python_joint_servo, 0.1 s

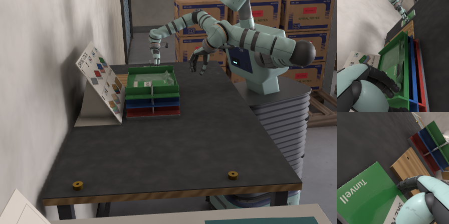R joints 117 124 -128 94 165 -75 -84, 374 -527 830, 11 -4 -99, 32 95 0, 81, tips 14 -13 101, 17 95 101, 3 95 101. L joints 91 95 -51 119 142 -68 -11, 470 201 1021, 17 -6 -98, -25 96 -10, 28, tips 13 -19 104, 18 -59 105, 3 -59 105. Torso joints 136. Base. Camera 1120 1454 1444, -35 -85 -39, -92 39 -3
right.servo_j([2.045, 2.160, -2.227, 1.637, 2.871, -1.304, -1.462])
right.gripper.move(0.081)
right.move_thumb(0.014, -0.013, 0.101)
right.move_index(0.017, 0.095, 0.101)
right.move_middle(0.003, 0.095, 0.101)
left.servo_j([1.584, 1.661, -0.898, 2.078, 2.486, -1.195, -0.200])
left.gripper.move(0.028)
left.move_thumb(0.013, -0.019, 0.104)
left.move_index(0.018, -0.059, 0.105)
left.move_middle(0.003, -0.059, 0.105)
torso.move(0.136)
base.move(0.000, 0.000, 0.000)

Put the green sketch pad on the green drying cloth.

right.servo_j([2.043, 2.168, -2.205, 1.643, 2.866, -1.318, -1.441])
right.move_thumb(0.014, 0.005, 0.105)
right.move_index(0.017, 0.079, 0.105)
right.move_middle(0.003, 0.089, 0.102)
left.servo_j([1.584, 1.663, -0.897, 2.079, 2.487, -1.195, -0.201])
left.move_index(0.017, -0.059, 0.105)
